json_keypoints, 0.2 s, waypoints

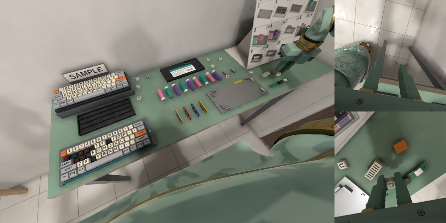R 371 -682 50, 0 -1 -100, -47 -88 0, 17. L 340 452 121, 0 0 -100, 100 1 0, 30. Base. Head -24 60. Camera 178 -27 439, 46 -20 -87, -40 -92 0
{"right": {"points": [370.6, -681.3, 170.5, 379.8, -665.8, 50.4, 362.5, -698.6, 50.6]}, "left": {"points": [339.8, 452.0, 241.0, 364.9, 452.3, 121.0, 314.9, 451.6, 121.0]}, "base": [0.0, 0.0, 0.000], "head": [-0.414, 1.050]}

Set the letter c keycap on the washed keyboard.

{"right": {"points": [374.1, -619.5, 178.1, 377.4, -604.2, 58.0, 370.3, -635.6, 58.1]}, "left": {"points": [340.0, 452.3, 240.8, 365.1, 452.5, 120.8, 315.1, 451.8, 120.8]}, "head": [-0.413, 1.048]}
